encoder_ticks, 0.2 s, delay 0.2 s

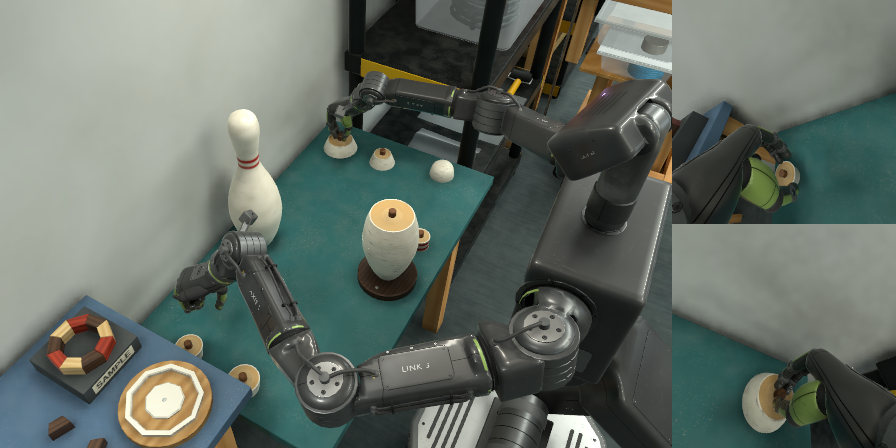R joints 72 36 -66 46 -127 56 -150, 695 -387 49, -1 0 -100, 96 -29 -1, 8, tips 15 36 124, 24 59 125, 6 59 125, -10 43 56, -22 42 51. L joints 80 39 -77 76 50 -74 58, 650 274 121, 0 0 -100, -94 -34 0, 34, tips 15 -22 124, 24 -71 125, 6 -71 125, -10 -40 66, -21 -39 59. Torso joints 279. Base. Camera 78 777 1128, 32 -59 -74, -88 -47 -1
2862,2457,1294,2577,604,2683,344,8,15,36,124,24,59,125,6,59,125,-10,43,56,-22,42,51,2960,2496,1172,2912,2616,1207,2712,34,15,-22,124,24,-71,125,6,-71,125,-10,-40,66,-21,-39,59,279,0,0,2048

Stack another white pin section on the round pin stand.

2889,2477,1294,2620,608,2727,354,0,16,48,120,22,53,123,6,53,122,-10,43,56,-22,42,50,2960,2496,1172,2913,2615,1207,2713,34,15,-22,124,24,-71,125,6,-72,125,-10,-40,65,-21,-39,59,279,0,0,2048
